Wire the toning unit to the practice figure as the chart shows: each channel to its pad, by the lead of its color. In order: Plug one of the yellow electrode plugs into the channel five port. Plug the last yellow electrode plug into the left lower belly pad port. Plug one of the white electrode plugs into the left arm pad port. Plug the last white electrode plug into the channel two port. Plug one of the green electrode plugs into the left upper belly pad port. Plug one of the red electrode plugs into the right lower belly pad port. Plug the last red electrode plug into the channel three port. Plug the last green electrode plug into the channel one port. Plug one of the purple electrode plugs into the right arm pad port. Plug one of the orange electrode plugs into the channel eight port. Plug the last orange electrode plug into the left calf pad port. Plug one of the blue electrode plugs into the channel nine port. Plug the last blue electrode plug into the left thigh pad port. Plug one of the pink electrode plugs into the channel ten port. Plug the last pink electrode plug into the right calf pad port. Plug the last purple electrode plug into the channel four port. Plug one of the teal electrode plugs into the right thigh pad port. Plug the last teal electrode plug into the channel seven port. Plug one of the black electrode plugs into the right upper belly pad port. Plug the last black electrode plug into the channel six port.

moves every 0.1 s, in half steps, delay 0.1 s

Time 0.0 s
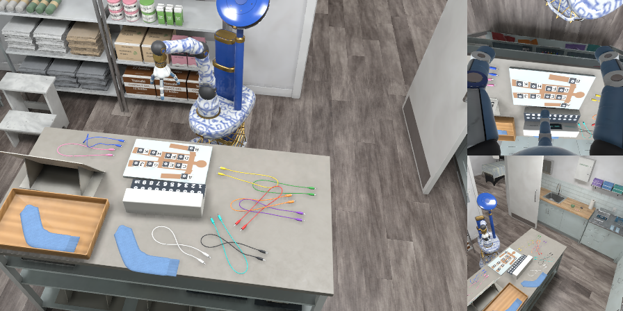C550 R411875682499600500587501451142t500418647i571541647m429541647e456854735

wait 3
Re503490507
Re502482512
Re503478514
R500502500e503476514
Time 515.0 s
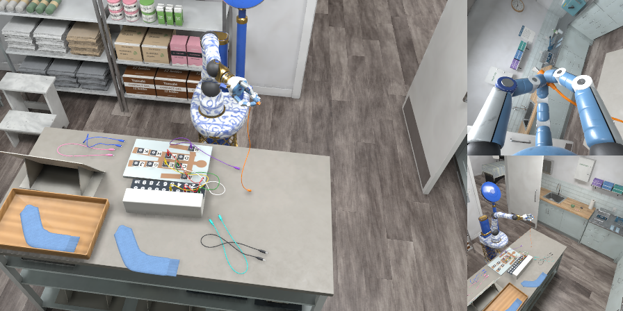C550 R528792567569508428494600506001t500495642i510501644m490501644e473807689

hold
hold
hold
hold
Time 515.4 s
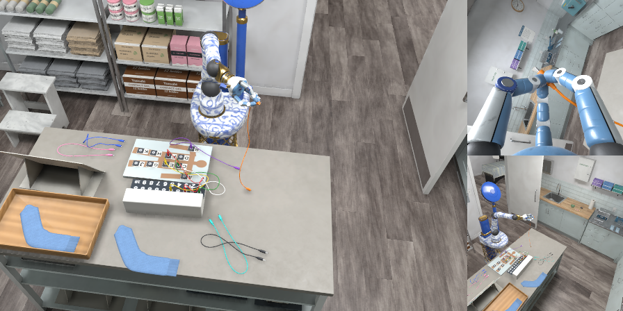C550 R528792567569508428494600506001t500495642i510501644m490501644e473807689

hold
hold
hold
hold
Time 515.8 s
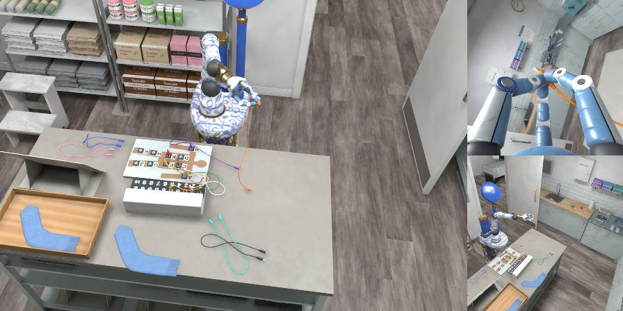C550 R528792567569508428494600506001t500495642i510501644m490501644e473807689

hold
R460504497498502504500
R419512493495504512500
R399528492488506525500
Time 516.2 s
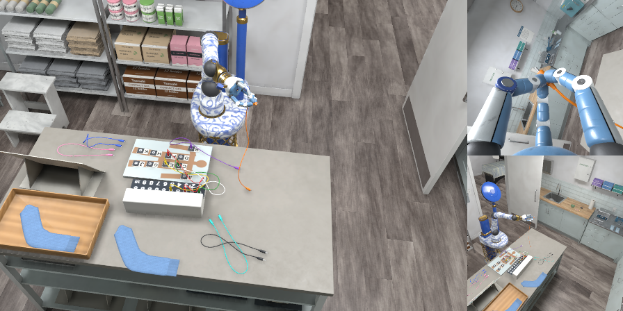C550 R519793566568510427490599504001t500495642i510501644m490501644e472807690

R399550492485506535500
R405566494484508544500
R411576493482508550500
R415580493483508556500
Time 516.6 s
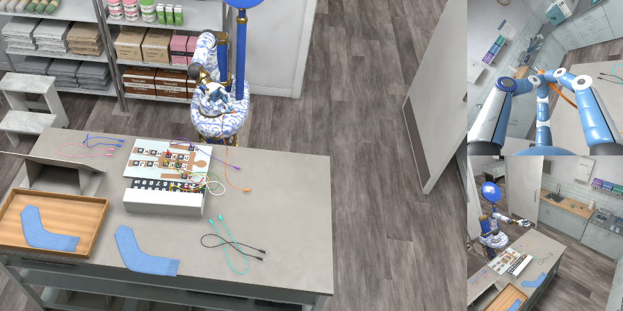C550 R498807564559520422459591493001t500495642i510501644m490501644e471806693

R417582493485508557500
R419580495487504559500
R423578496487502561500
R423578494489502563500
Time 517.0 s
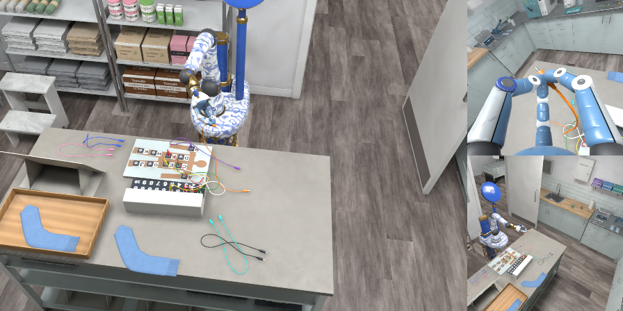C550 R479826563543534416423562485001t500495642i510501644m490501644e471806694

R427574494493500563500
R427574494495498563500
R429574496497496562500
R429572496501494560500
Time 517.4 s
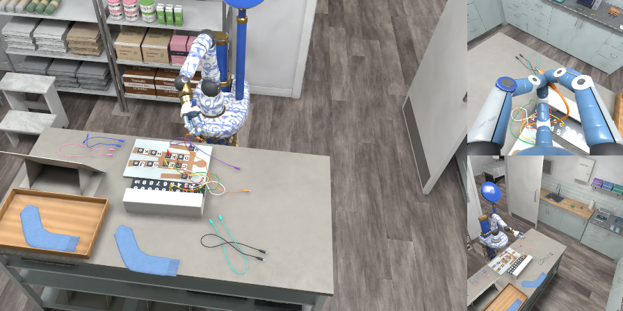C550 R462843562525546415404519481001t500495642i510501644m490501644e470807692

R429572496503494560500
R427572494505492562500
R427572494507490562500
R425576494509490561500
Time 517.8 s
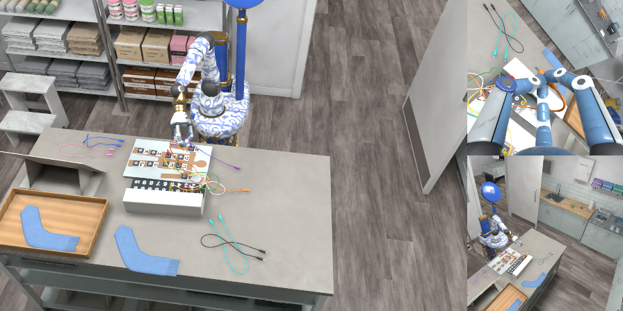C550 R445859560507557418407474474001t500495642i510501644m490501644e467807686

R425578494511490559500
R423580494515488557500
R419582495519486557500
R417584493519486555500
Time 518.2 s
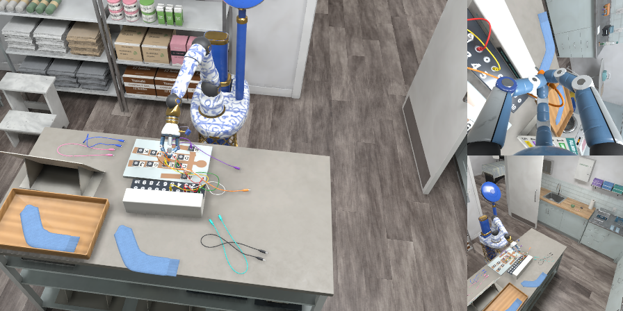C550 R427877559488564424430440461001t500495642i510501644m490501644e462810677

R419586493520486550500
R421590495520488546500
R427594494519488541500
R442600497517492531500
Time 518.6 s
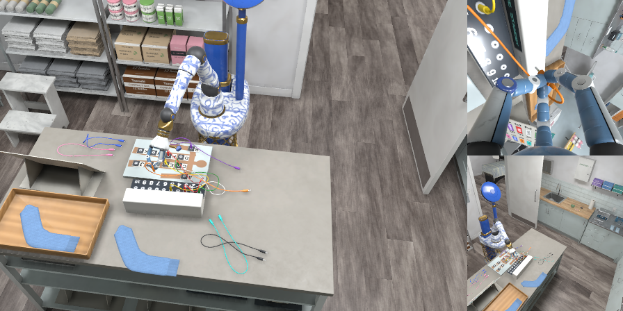C550 R409898558472568432460428444001t500495642i510501644m490501644e457816664

R458604498512494521500
R476596500
R488582501
R496560502
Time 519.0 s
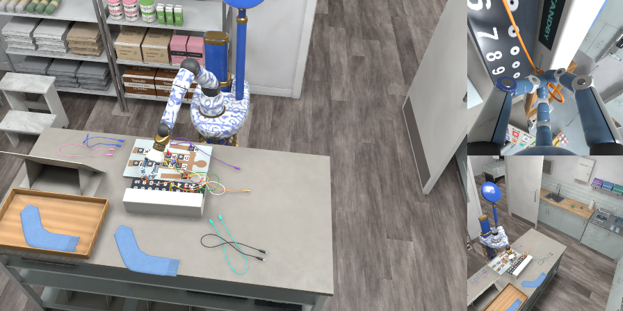C550 R403919557468569435468428439001t500495642i510501644m490501644e450824654

R500544502
R500522502
R500506500
hold
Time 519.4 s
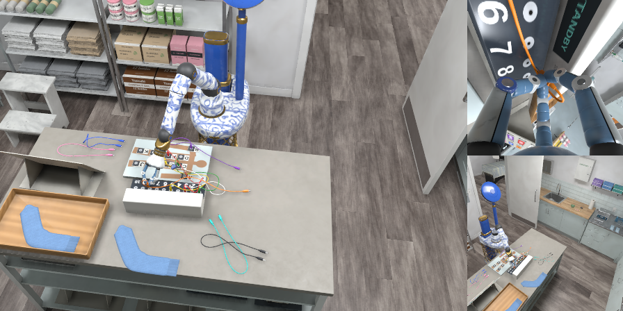C550 R403925557468569435468427439001t500495642i510501644m490501644e448826652

R502498500500500502500
hold
R500500500
hold
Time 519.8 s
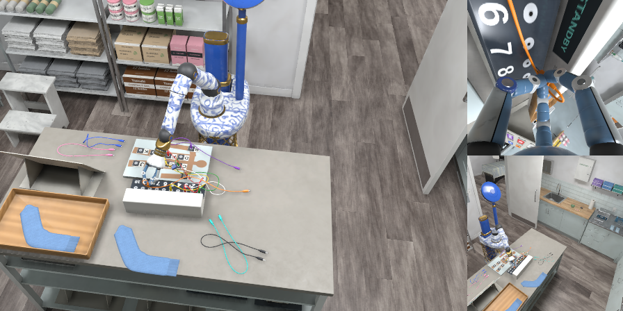C550 R403925557467569435469427439001t500495642i510501644m490501644e448826651

hold
R500494498504482498500
R500490498506464498500
R494488502504458498500
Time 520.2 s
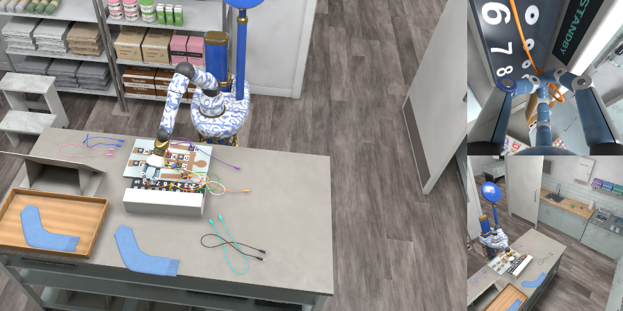C550 R403924557476571434476429433001t500495642i510501644m490501644e440827656

R496490502502458498500
R497494506500458498500
R495498508498456498500
R495500510496456498500
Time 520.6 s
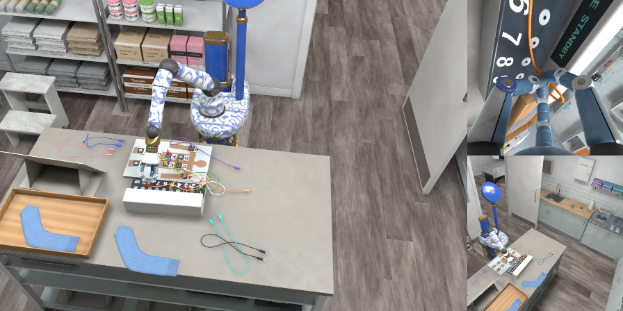C550 R403923558498572431498431428001t500495642i510501644m490501644e418834669

R495502510494460499500e410574556
R495500506496474498500
hold
hold
